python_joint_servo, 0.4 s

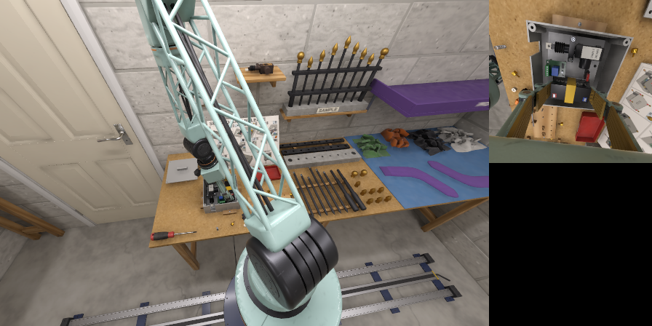R joints 16 44 143 -96 16 -147, 431 -208 888, -16 -23 -96, 74 -67 4, 96. Torso joints 223. Base. Head -51 47. Camera 31 149 1652, 43 -53 -73, -77 -64 0
arm.servo_j([0.276, 0.773, 2.491, -1.675, 0.274, -2.561])
arm.gripper.move(0.096)
torso.move(0.223)
base.move(0.000, 0.000, 0.000)
head.move(-0.883, 0.820)

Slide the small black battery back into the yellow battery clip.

arm.servo_j([0.278, 0.774, 2.488, -1.688, 0.283, -2.549])
arm.gripper.move(0.086)
